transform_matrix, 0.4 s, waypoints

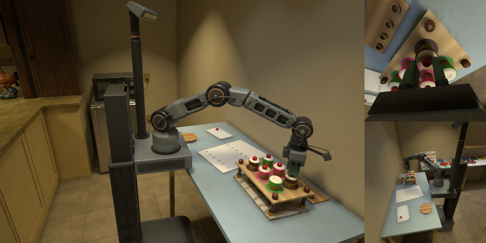R 531 -372 1027, 1 0 -100, -55 -84 0, 30. Base. Camera -61 -987 1522, 19 91 -37, 98 -20 1
matrix: 0.836 -0.549 0.012 0.531 -0.549 -0.836 -0.003 -0.372 0.011 -0.004 -1.000 1.027; gripper: 0.030
base: 0.000 0.000 0.000

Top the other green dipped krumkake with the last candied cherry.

matrix: 0.916 -0.401 0.008 0.528 -0.401 -0.916 -0.006 -0.226 0.010 0.002 -1.000 1.051; gripper: 0.035
